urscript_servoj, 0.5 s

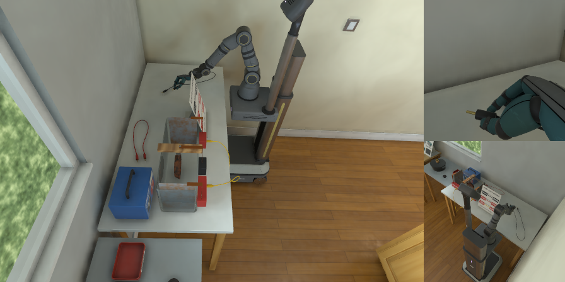R joints 7 14 5 130 -18 -24 74, 543 45 917, 48 61 -63, 78 -62 0, 1, tips 13 31 104, 13 52 106, 6 38 52. Torso joints 492. Base. Camera 381 1341 1906, -5 -65 -76, -100 0 7
servoj([0.1141, 0.2439, 0.0868, 2.2737, -0.3073, -0.4237, 1.2971])
rq_move(250)
set_thumb([0.013, 0.031, 0.104])
set_index([0.013, 0.052, 0.106])
set_middle([0.006, 0.038, 0.052])
set_torso([0.492])
set_base([0.000, 0.000, 0.0000])

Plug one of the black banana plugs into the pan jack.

servoj([0.1969, 0.1135, 0.1271, 2.3740, -0.5029, -0.4377, 1.4555])
rq_move(255)
set_thumb([0.014, 0.045, 0.099])
set_index([0.016, 0.036, 0.100])
set_middle([0.006, 0.038, 0.053])
